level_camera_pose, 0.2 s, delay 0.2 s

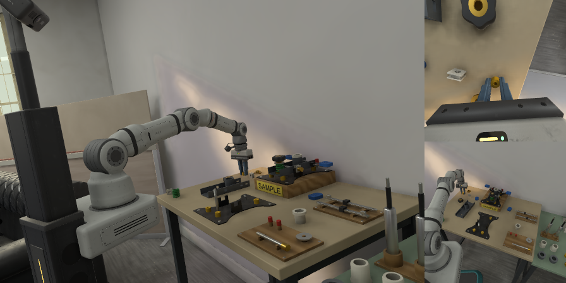R 107 404 1654, 0 100 0, -69 0 72, 18. Base. Camera 417, -2 13 99, 99 14 0
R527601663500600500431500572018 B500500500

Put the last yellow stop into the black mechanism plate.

R527597663500600500431500572000
